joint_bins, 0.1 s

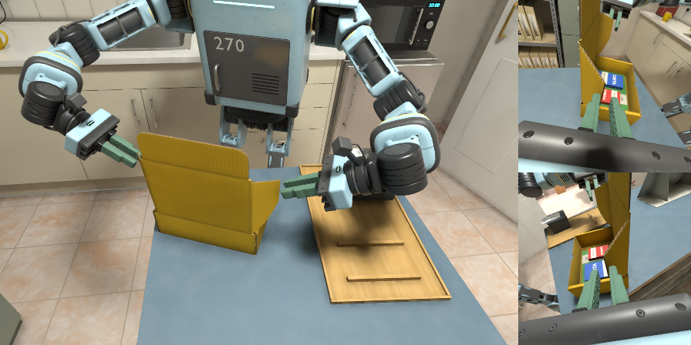R joints 81 38 -74 73 131 -62 -74, 557 -116 183, 0 87 -49, 100 0 0, 16. L joints 66 38 -38 64 114 -87 -77, 557 230 183, -1 -88 -47, -100 1 1, 16. Torso joints 502. Base. Camera 1023 279 612, -74 -18 -64, -26 97 3

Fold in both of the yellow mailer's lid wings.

133 123 124 116 133 124 122 91 136 122 126 112 126 124 121 90 128 128 128 128
